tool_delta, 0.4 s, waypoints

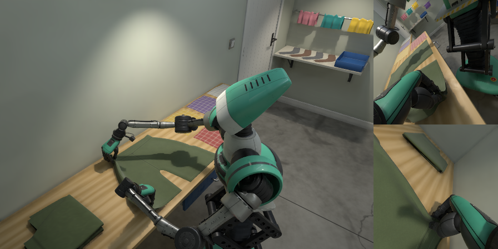R -413 1026 1159, -7 100 7, -67 0 -74, 1, tips 16 34 125, 22 50 126, 4 50 127, -12 47 122, -28 49 109. L -164 1002 828, 1 100 -1, -58 0 -81, 0, tips 16 -41 125, 21 -55 127, 1 -51 125, -13 -47 122, -28 -49 109. Base. Camera 1924, 1 56 83, 100 -1 0

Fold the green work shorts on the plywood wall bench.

R498491480500500500499t504541477i496475487m502486492r500500499l500500500 L499478459500500500500t505460476i498528487m503512494r500500500l500500500 B500500500
